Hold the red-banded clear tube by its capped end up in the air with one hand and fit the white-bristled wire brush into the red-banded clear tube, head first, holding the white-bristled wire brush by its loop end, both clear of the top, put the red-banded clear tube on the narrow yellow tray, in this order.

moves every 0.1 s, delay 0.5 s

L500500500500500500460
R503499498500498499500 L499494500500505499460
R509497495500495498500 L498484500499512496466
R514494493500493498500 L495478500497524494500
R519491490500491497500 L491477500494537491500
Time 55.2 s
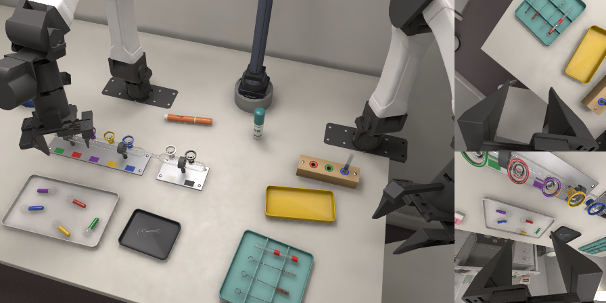C554 R416663366503592460595510531075 L569666321471593479477514596075

R523488488500489497500 L485485503492551489500
R525486487500488496500 L480495508492562487500
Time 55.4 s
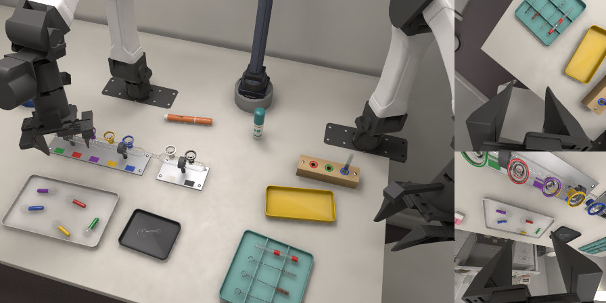C554 R416663366504592460595510531075 L569666321471593479477514596040

R529486487500486496500 L477501509491571485500
R535487486500484495500 L477503509489576485500
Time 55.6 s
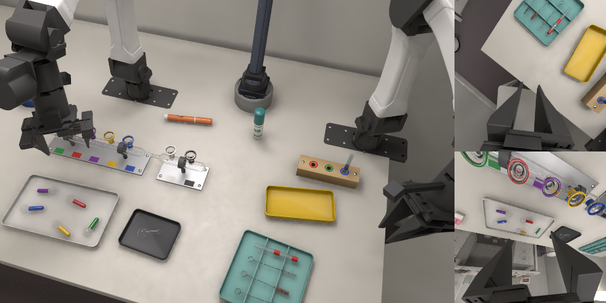C554 R416663366504592460594510532075 L568663320471593480483516597028

R540488484500481495500 L478504507487579486500
R544490483500480494500 L480504507487580487500
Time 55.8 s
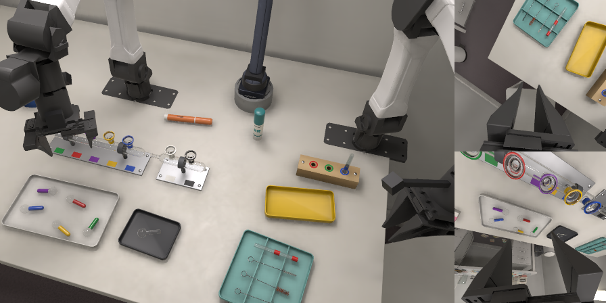C554 R419661364507591460593509536075 L566659318471593479502522598028

R545491481500479494500 L482505506487580488500
R546493481500478494500 L482505505488581488500
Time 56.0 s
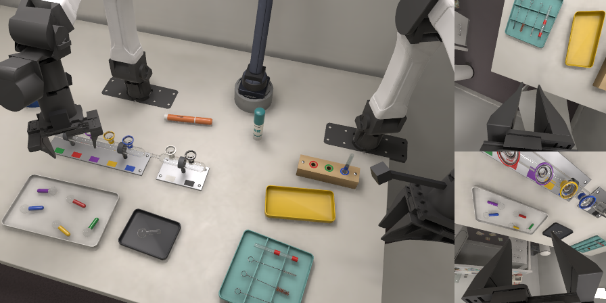C554 R422659362510591460591508541075 L562658319471594484531525592028

R547494481499478494500 L483505505488581489500
R547495481499478493500 L483505504488581489500
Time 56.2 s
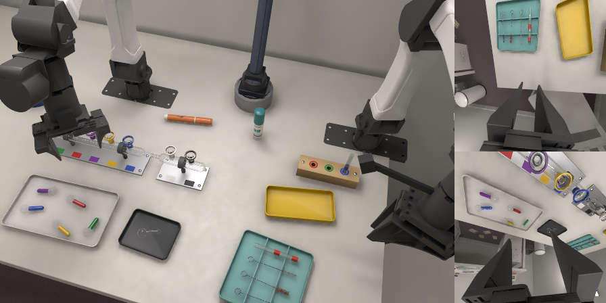C554 R427657360514591460587507548075 L558658319472595488562527574028

R548496481499478493500 L484506503489581490500
R548496480499478493500 L484506501489581491500
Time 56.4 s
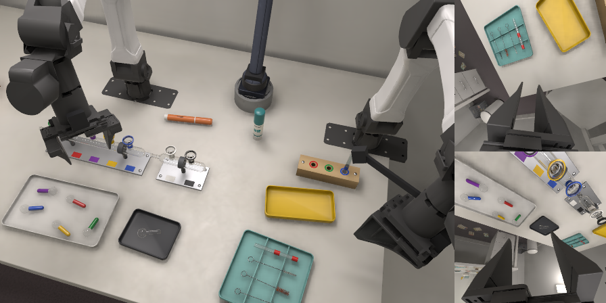C554 R433656357520590461583506556075 L554659319474596491585527545028

R548497479499477493500 L483506499490582492500
R548497480499477493500 L483507497491582492500
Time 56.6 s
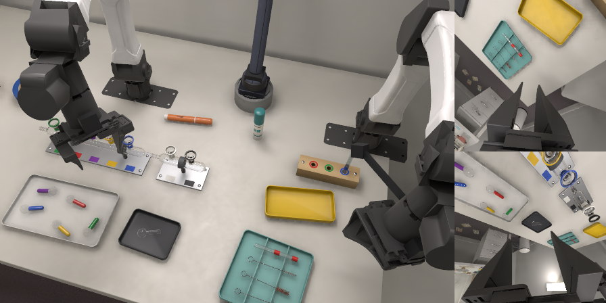C554 R440655354525589463577505564075 L549659320476597494596525510028

R548497480499477493500 L483510497491582493500
R548497481499477493500 L483515497492582493500
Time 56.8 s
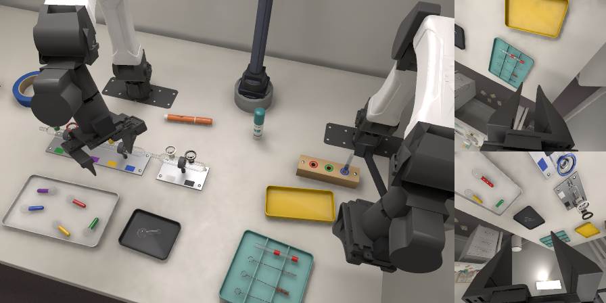C554 R446655352531589465570503571075 L546659320478597497594521474028

R548498482500478493500 L484514497492578494500
R547498482500478493500 L485511497491571495500
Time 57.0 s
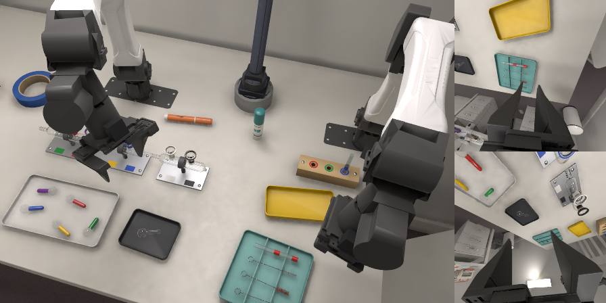C554 R453654348537587468563502578075 L542660321480598499579515441028

R544499484500479493500 L489515497492559496500
R541499487501481493500 L491521495493546498500
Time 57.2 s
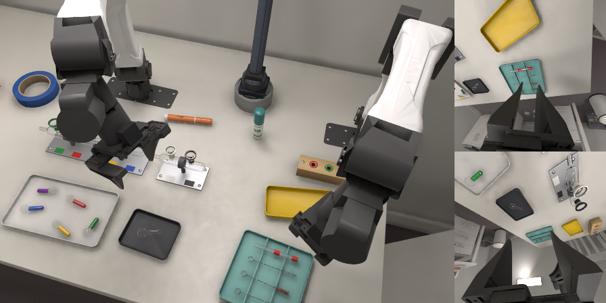C554 R459654345542586471555501584075 L539661321483599501553510416028

R536499490501483494500 L494529493495533499500
R532499493501484494500 L496537492497521499500
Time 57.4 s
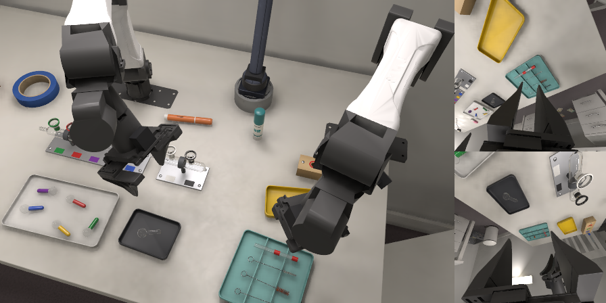C554 R465653342547585475546501589075 L535662321486599502521505402028

R525500496 L497535492498513500500
R517501500502491496500 L496526492498507500500
